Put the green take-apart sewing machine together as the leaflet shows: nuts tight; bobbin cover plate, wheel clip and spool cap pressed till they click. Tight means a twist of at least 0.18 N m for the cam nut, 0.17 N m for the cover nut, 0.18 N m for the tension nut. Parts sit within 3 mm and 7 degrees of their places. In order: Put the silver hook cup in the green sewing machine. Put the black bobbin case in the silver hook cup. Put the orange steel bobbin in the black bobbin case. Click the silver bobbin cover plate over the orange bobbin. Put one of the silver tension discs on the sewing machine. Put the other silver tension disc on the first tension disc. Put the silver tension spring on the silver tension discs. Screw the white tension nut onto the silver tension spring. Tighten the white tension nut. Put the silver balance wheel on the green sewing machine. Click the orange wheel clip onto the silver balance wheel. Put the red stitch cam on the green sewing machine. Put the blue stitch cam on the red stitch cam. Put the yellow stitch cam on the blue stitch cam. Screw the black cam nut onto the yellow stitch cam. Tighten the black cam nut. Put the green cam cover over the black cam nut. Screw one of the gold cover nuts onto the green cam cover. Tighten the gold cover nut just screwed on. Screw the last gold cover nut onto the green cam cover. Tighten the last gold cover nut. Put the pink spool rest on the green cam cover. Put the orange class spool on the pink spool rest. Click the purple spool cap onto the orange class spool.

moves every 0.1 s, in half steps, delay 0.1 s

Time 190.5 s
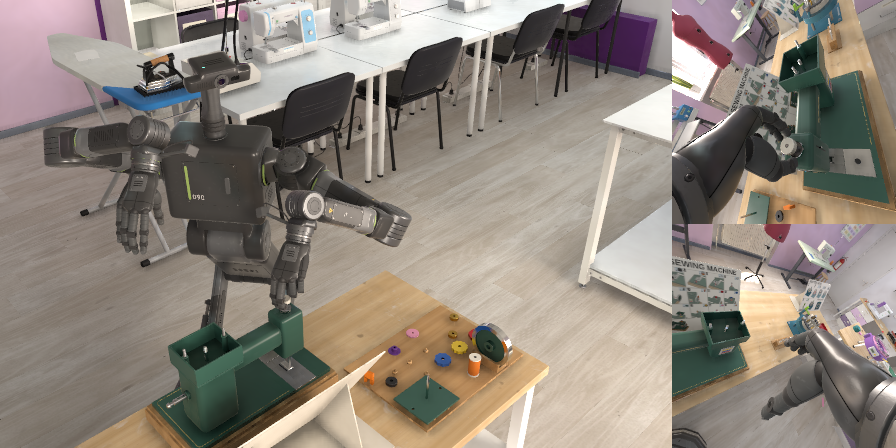C532 R397706574500600500484500401096t515488623i521606624m504606625r487607622l472604602e335682635 L470751574500600500533500595035t515478624i524428626m506428625r490459564l478460557e534739637

hold
L498492502
L498486502l501501501
L498480502
L498478502
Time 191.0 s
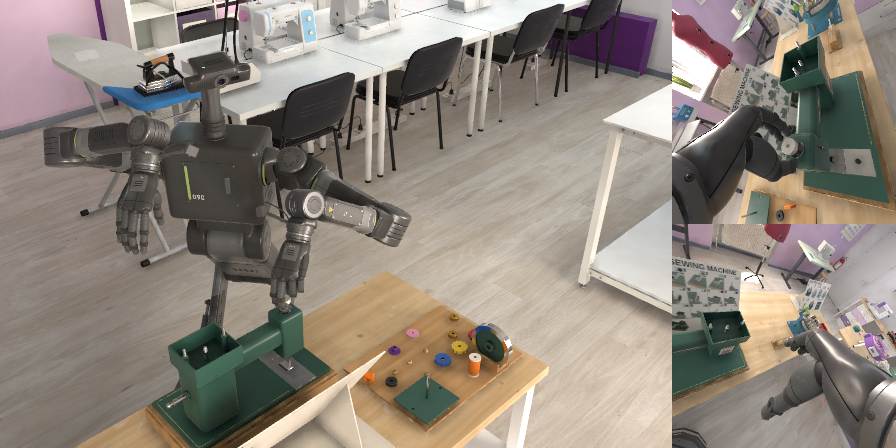C532 R398706574500600500484500401096t515488623i521606624m504606625r487607622l472604602e335682635 L470749574500600500533500595035t515478624i524428626m506428625r490459566l478460559e533739636

L498476502
L496480503
L496486503
hold
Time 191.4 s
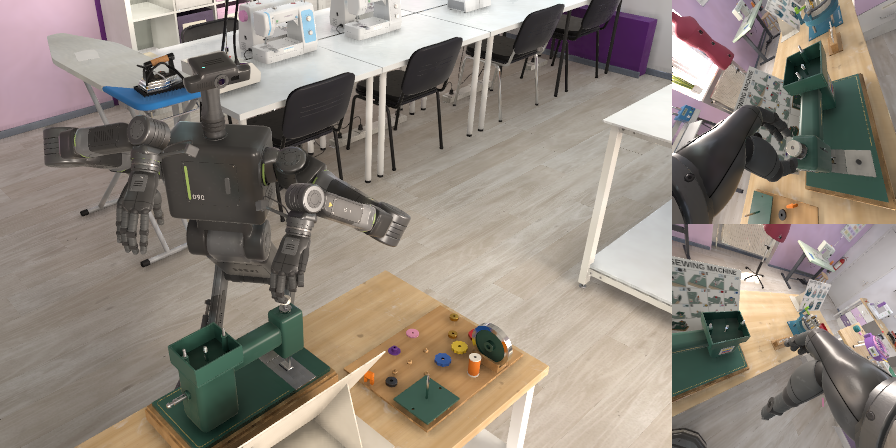C532 R397706574500600500484500401096t515488623i521606624m504606625r487607622l472604602e335682635 L470746574500600500533500595035t515478624i524428626m506428625r490460566l479461560e533738635

hold
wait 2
L511492494i500501499m500499500
L526486484498500500500t500496499i500503499m500501500l500500499
L546478471495502507500t500499500i500501500l500499500
